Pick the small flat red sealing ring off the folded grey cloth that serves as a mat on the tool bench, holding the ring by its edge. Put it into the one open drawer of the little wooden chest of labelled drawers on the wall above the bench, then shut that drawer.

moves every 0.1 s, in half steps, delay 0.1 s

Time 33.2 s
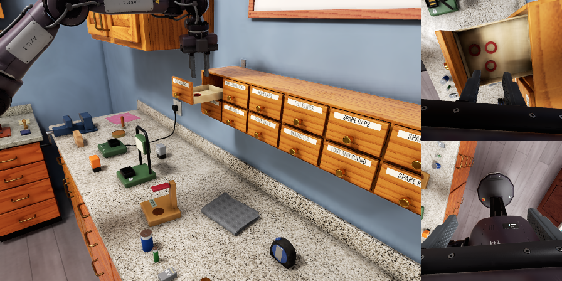C524 R390506341500600500452500412110e325471296 L490543478503600509594494533034e408487433

L412490452491482503500
L403500449493482504500e450452445
L406508455494482503500
L426532466496482501500
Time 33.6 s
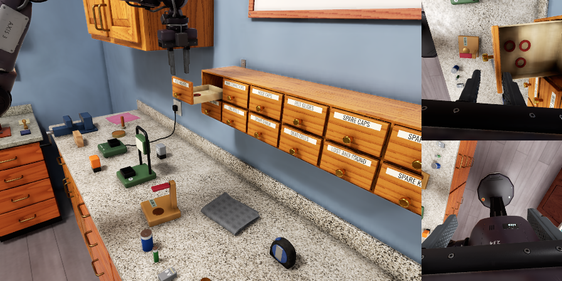C524 R390506340500600500452500412110e325471296 L471541468501600504589498546034e395476420

L449558477496484501500
L475574488496486501500
L496576499496490501500
L513554510497494500500
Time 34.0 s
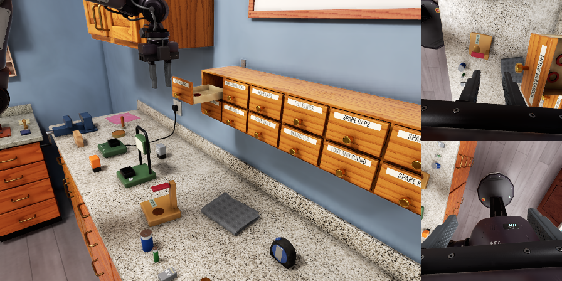C524 R390506340500600500452500412110e325471296 L462554464500600501583499556034e397476414

L524528519499496499500
L531508523
L534500526
L543496533
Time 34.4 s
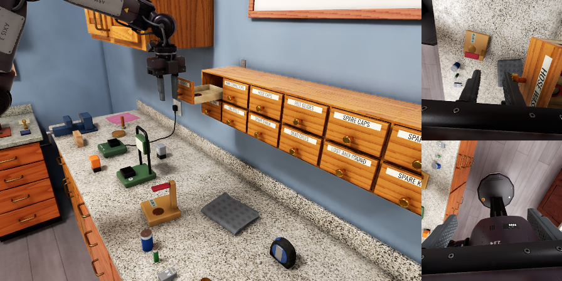C524 R390506341500600500452500412110e325471296 L469561468500600500581500558034e402480421

L552496539
L556498540
L556500540
L548500535
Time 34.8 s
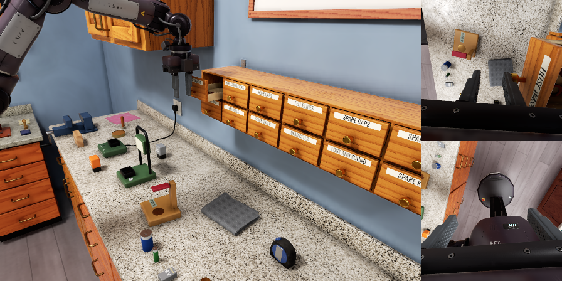C524 R390506341500600500452500412110e325471296 L481560477500600500581500558034e408488434

L538498527
L527496519
L518496513
L513496510
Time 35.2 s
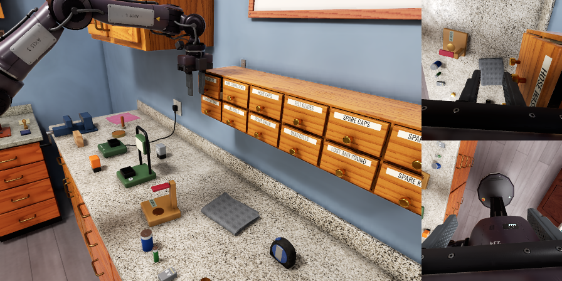C524 R390506341500600500452500412110e325471296 L490561483500600500581500558034e412496441

L510498507
L504498504
hold
hold
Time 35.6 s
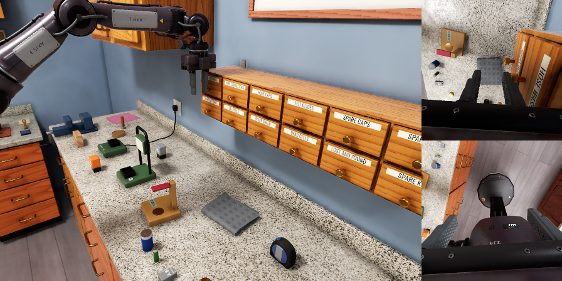C524 R390506340500600500452500412110e325471296 L491560484500600499581501558033e413499443

hold
L483498488501500499540
L462498473501500499540
L437498455501500499540
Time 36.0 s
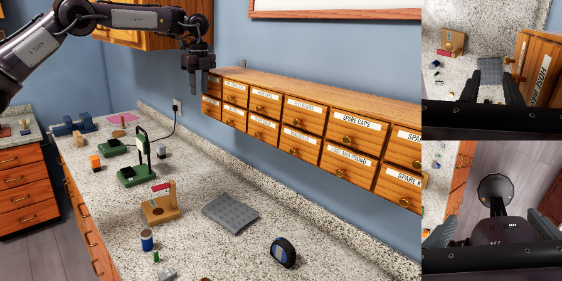C524 R391506341500600500452500412110e325471296 L489561482500600500581501558034e411493439

L419494445501500499540
L416492445500500500540e471452427
L426494449500500500540
L445500464499500501540
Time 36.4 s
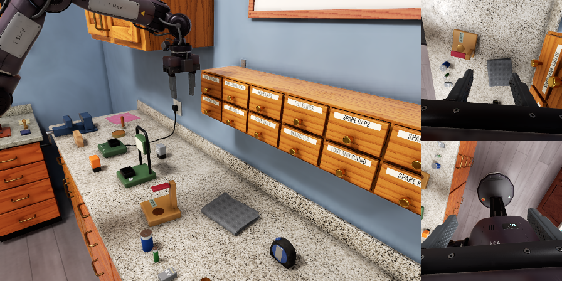C524 R390506340500600500452500412110e325471295 L474560471501600501581499558071e403481422

L465504478499500501536
L483504491
hold
hold
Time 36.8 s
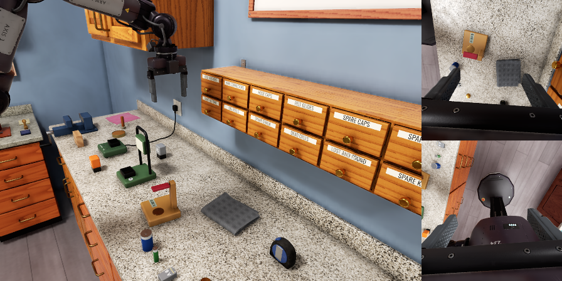C524 R391506341500600500452500412110e325471296 L468561467501600500581500558110e401479418

hold
hold
L494496497
hold
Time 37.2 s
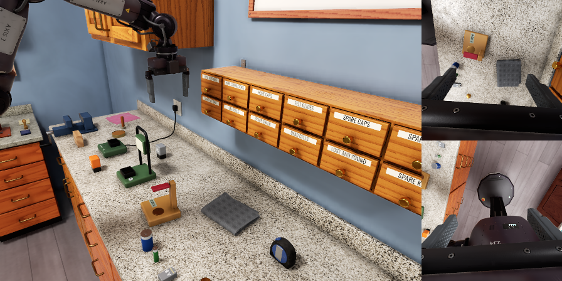C524 R390506340500600500452500412110e325471296 L467560467500600500581500558110e401479417

hold
hold
hold
hold
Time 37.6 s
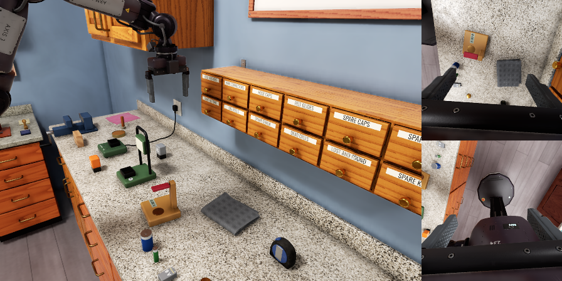C524 R390506341500600500452500412110e325471296 L468561467500600500581500558110e401479418

hold
hold
hold
hold
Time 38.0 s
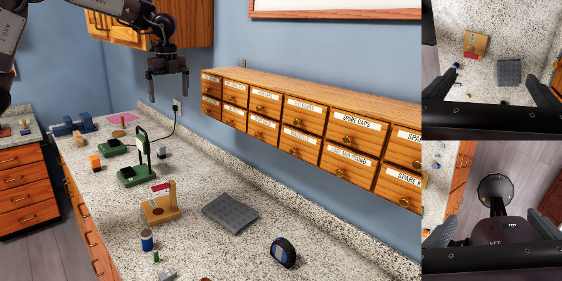C524 R390506340500600500452500412110e325471296 L468560467500600500581500558110e401479418

hold
hold
L496498499
hold
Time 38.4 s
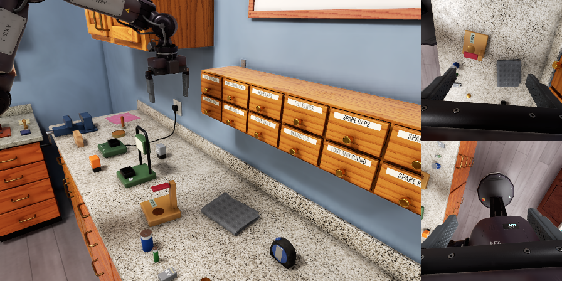C524 R390506341500600500452500412110e325471296 L468561467500600500581500558110e401479418

hold
hold
hold
hold
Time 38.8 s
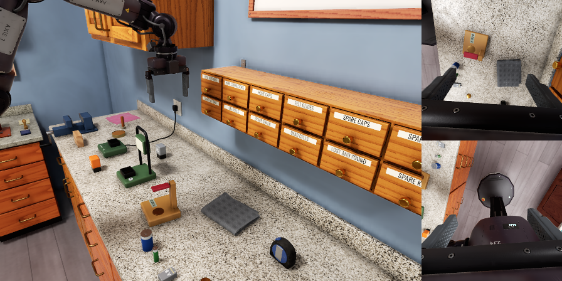C524 R390506341500600500452500412110e325471296 L468561467500600500581500558110e401479418

done
